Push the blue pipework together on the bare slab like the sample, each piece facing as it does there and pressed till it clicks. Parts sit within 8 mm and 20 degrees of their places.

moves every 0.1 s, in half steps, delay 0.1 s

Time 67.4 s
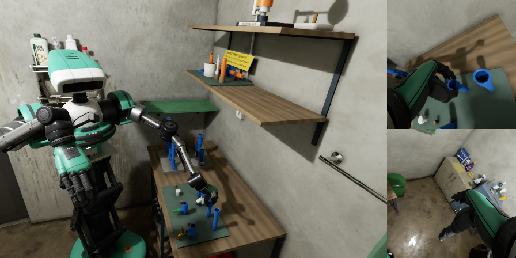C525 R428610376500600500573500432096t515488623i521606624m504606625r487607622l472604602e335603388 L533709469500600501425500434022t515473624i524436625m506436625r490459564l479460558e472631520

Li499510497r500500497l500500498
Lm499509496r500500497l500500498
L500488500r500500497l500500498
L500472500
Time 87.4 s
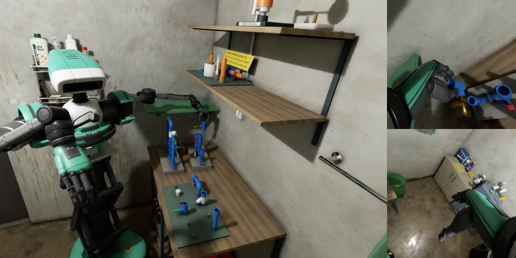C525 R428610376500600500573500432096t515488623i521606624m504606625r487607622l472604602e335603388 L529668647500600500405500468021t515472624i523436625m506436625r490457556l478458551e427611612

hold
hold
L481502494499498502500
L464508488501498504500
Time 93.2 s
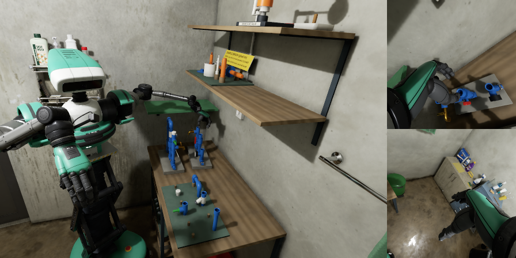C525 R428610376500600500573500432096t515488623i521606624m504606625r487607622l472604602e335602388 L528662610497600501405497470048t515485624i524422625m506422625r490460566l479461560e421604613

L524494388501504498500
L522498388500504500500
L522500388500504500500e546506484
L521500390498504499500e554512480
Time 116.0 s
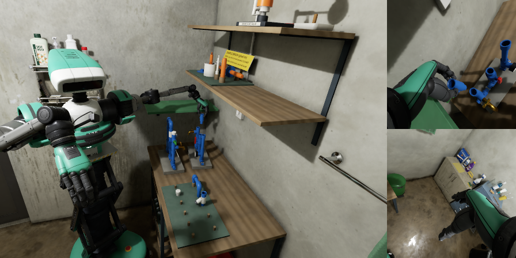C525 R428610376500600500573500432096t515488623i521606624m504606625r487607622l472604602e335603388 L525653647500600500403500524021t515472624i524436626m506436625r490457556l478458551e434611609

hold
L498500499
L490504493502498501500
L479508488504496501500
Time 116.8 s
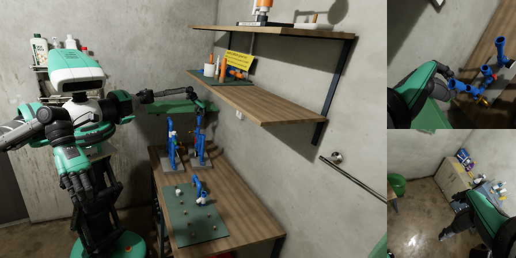C525 R428610376500600500573500432096t515488623i521606624m504606625r487607622l472604602e335603388 L520656644499600504402498521021t516473625i524436626m506437625r490457556l478458551e424612612

L499516498
L502514499
L500508500
L500504500
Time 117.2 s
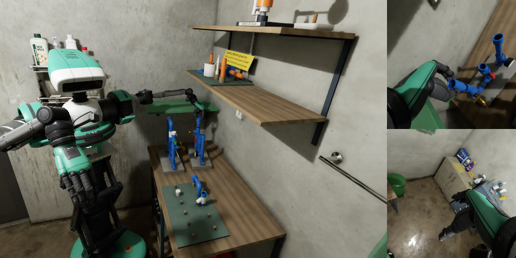C525 R428610376500600500573500432096t515488623i521606624m504606625r487607622l472604602e335603388 L519659644499600504402498521021t516473625i524436626m506436625r490457556l478458551e422613613

L498506499
L500512500t501480494m499508497
L500516500
L500518500
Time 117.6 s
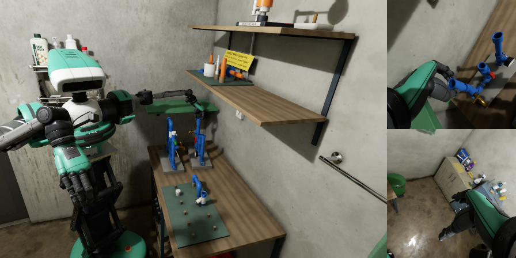C525 R428610376500600500573500432096t515488623i521606624m504606625r487607622l472604602e335603388 L519661644499600504402498521021t516473624i524436626m506436625r490457556l478458551e422614613

hold
L500504500
hold
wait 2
L498508501t504470488i497517494m500513494
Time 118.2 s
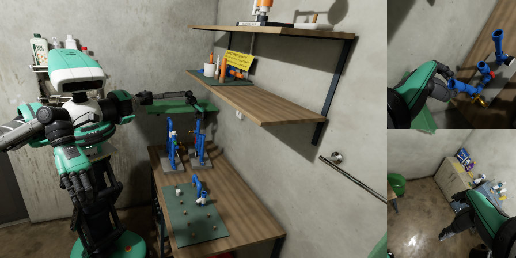C525 R428610376500600500573500432096t515488623i521606624m504606625r487607622l472604602e335603388 L519663644499600504402498521021t515472624i524436626m506436625r490457556l478458551e422615612

L497516503t505461482i496522492m500518492
L496522505t505461481i496522491m500518491
L496526505501500502500t505460481i497524491m499519491
L496532507
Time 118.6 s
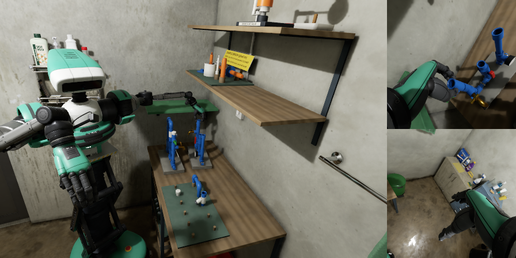C525 R427610375500600500573500432096t515488623i521606624m504606625r487607622l472604602e335603388 L519665644500600504402499521020t515471624i525437626m507436625r490457556l478458551e422616612

L497534510i496522491
L499534510
L499534510500500506500
hold
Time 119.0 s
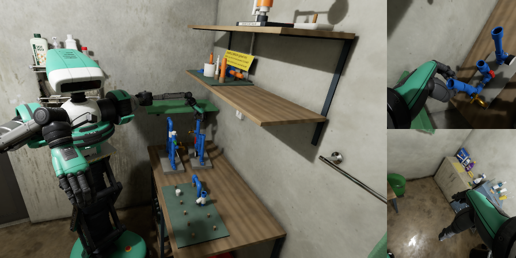C525 R427610375500600500573500432096t515488623i521606624m504606625r487607622l472604602e335603388 L519665644500600505402499521019t513471624i527438625m506437624r490457556l478458551e423616612

hold
hold
L498512506499500502500
L499496502500500500500
L501494502
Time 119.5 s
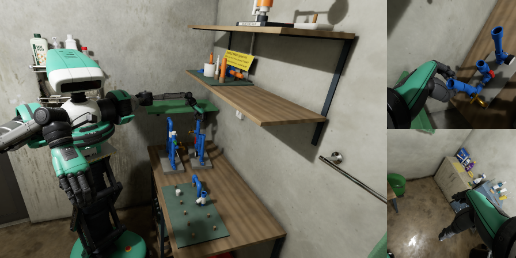C525 R427610375500600500573500432096t515488623i521606624m504606625r487607622l472604602e335603388 L519665644499600505402498521019t513471624i527438625m505436625r490457556l478458551e423616612

hold
L498496501
hold
hold
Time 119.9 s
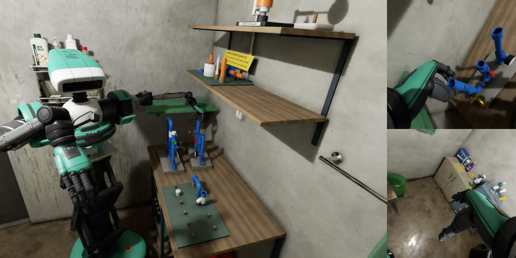C525 R428610376500600500573500432096t515488623i521606624m504606625r487607622l472604602e335603388 L519665644499600505402498521019t513471624i527438625m506437625r490457556l478458551e422616613

L499500502t503478493i496510497m500510496
Lt501500500i500500501m500501500
Lt500501500i500499500m500499500
L499502502t500501500i501499500m500499500
Lt500501499i500499499m500499499
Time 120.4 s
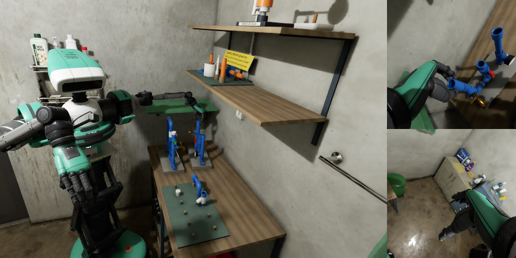C525 R428610376500600500573500432096t515488623i521606624m504606625r487607622l472604602e335603388 L519665644500600505402499521023t513474624i527436626m506435625r490457556l478458551e422616613

Lt500502499i500498499m500498499
Lt501507500i500491499m500491500r500501504l501502502
Lt501511501i498484500m500486501l500501503
Li497487500r500503504l500502506
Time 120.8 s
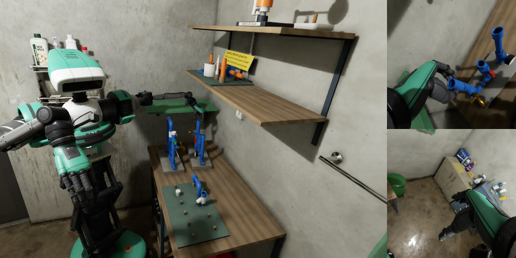C525 R428610376500600500573500432096t515488623i521606624m504606625r487607622l472604602e335603388 L519665644499600505402498521030t513477624i527432625m506431625r490458557l478459552e422616613

Lt501505500i497494500m500495500r500501505
Lr500501505l500500503
L501492498t501500500i499502500m500501500r500499503l501500502
L500476500r500500502
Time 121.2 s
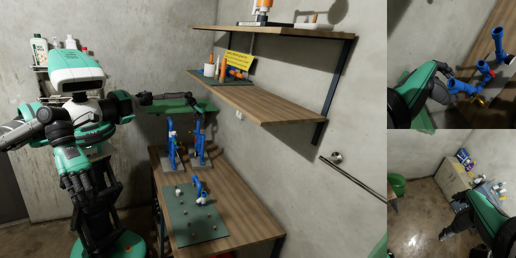C525 R428610376500600500573500432096t515488623i521606624m504606625r487607622l472604602e335603388 L519665644499600505402498521050t515485624i524420625m506421625r490460563l478460557e422616613

L499462489500498500500t500499500
L502456465500496500500r500500501l500500501
L504460437500494500500r500500501
L506474408498492499500
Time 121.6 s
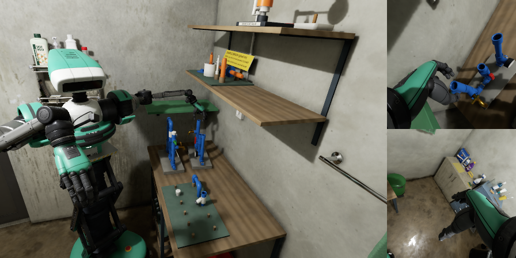C525 R428610376500600500573500432096t515488623i521606624m504606625r487607622l472604602e335603388 L519659641499600505402498520048t515485624i523422625m506421625r490460565l479461559e420614613

L504490391498490499500
L505502383498488499500
L507510383498488499500
L506514385498490499500
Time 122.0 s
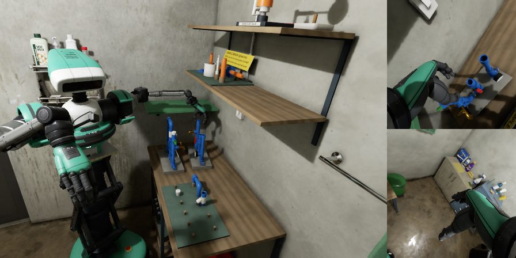C525 R428610376500600500573500432096t515488623i521606624m504606625r487607622l472604602e335603388 L520656621499600504401499513048t515485624i523422625m506421625r490460566l478461559e414610614

L506518385498490499500e506490500
L506520385498490499500e515494498
L508524386499488498500e526492497
L506530387498488499500e537496494
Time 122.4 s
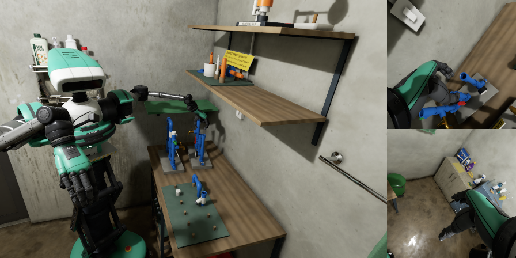C525 R428610376500600500573500432096t515488623i521606624m504606625r487607622l472604602e335602388 L521659598499600504400499506048t515485624i523422625m506421625r490460566l478461559e414607614

L507528388498488499500e542498493
L505536389498490499500e553502488
L505538389498490499500e559508484
L507536390498490499500
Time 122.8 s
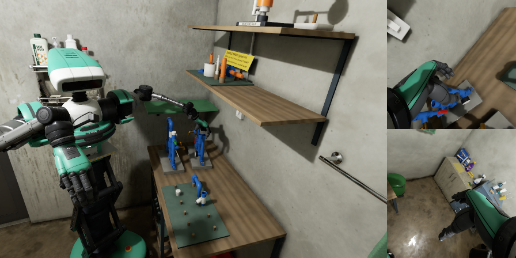C525 R428610376500600500573500432096t515488623i521606624m504606625r487607622l472604602e334602388 L522666576499600503400499498048t515485624i523422625m506421625r490460566l478461559e423607613

L504546391498488499500
L506538392499488498500
L504544393498488499500
L505546395498488499500
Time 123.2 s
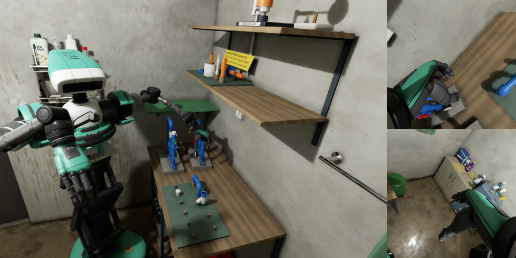C525 R428610376500600500573500432096t515488623i521606624m504606625r487607622l472604602e335603388 L524674553500600502400500490048t515485624i523422625m506421625r490460566l478461559e437608608

L505548395498490499500
L505550395498490499500
L505550395500490500500e583506420
L505550395500488500500e580506411
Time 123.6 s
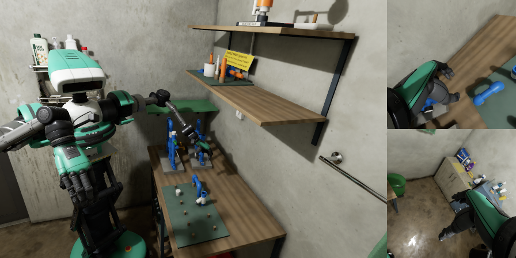C525 R428610376500600500573500432096t515488623i521606624m504606625r487607622l472604602e335603388 L525684532500600501401500483048t515485624i523422625m506421625r490460566l478461559e455609596

L505548395498488499500e574508401
L503550395498488499500
L505542397499490498500
L503536403499492498500
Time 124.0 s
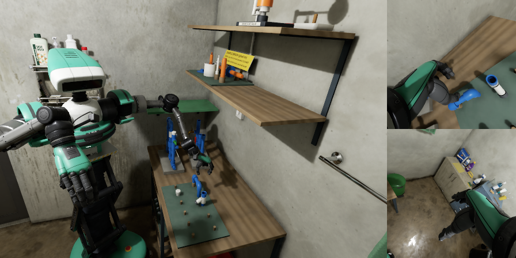C525 R428610376500600500573500432096t515488623i521606624m504606625r487607622l472604602e334602388 L526694511499600501403500475048t515485624i523422625m506421625r490460566l478461559e470611577

L504526416498492499500
L503518432500494500500
L501510454500496500500
L500502477
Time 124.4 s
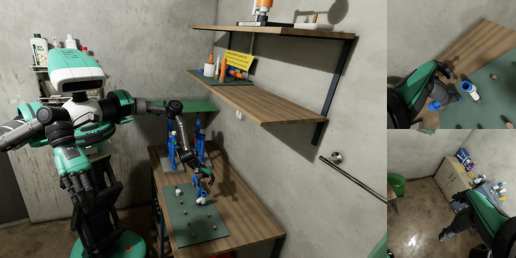C525 R428610376500600500573500432096t515488623i521606624m504606625r487607622l472604602e334602388 L526700494500600500405500469048t515485624i523422625m506421625r490460566l478461559e476615559

hold
hold
L499500502
L500502500t500498500i500502500m500502500
